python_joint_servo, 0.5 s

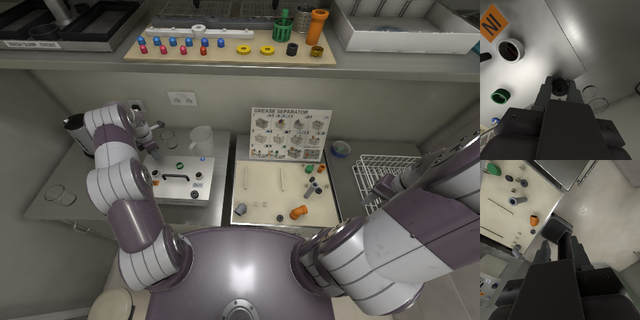R joints 53 -10 28 120 0 42 -9, 218 -395 357, 0 0 -100, -70 -71 0, 42. L joints 26 51 22 62 -1 45 107, 509 415 184, -1 1 -100, 73 68 0, 31. Torso joints 937. Base. Camera 13 4 901, 55 2 -83, 3 -100 0
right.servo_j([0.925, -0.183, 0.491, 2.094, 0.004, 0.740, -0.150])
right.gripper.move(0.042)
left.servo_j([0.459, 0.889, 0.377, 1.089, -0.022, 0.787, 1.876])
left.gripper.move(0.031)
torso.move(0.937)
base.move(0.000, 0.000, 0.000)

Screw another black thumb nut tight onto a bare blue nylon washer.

right.servo_j([0.927, -0.182, 0.491, 2.094, 0.004, 0.740, -0.153])
left.servo_j([0.462, 0.891, 0.374, 1.089, -0.011, 0.796, 0.750])
left.gripper.move(0.001)
